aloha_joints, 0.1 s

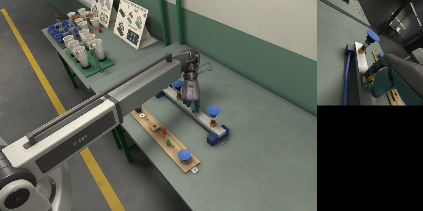R joints -28 85 301 -25 -113 138, 705 261 83, 0 -1 -100, -39 -92 1, 19, tips 13 29 121, 24 62 123, 6 65 122, -8 28 64, -17 31 56. Torso joints 706. Base. Camera 396 -449 862, 14 71 -69, 94 -32 -13
[-0.494, 1.478, 0.301, -0.428, -1.978, 2.403, 0.21, 0.013, 0.029, 0.121, 0.024, 0.062, 0.123, 0.006, 0.065, 0.122, -0.008, 0.028, 0.064, -0.017, 0.031, 0.056, 0.706, 0.000, 0.000, 0.000]

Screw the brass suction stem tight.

[-0.494, 1.478, 0.301, -0.426, -1.978, 2.398, 0.04, 0.015, 0.042, 0.117, 0.023, 0.057, 0.122, 0.006, 0.060, 0.120, -0.008, 0.028, 0.063, -0.016, 0.031, 0.057, 0.706, 0.000, 0.000, 0.000]
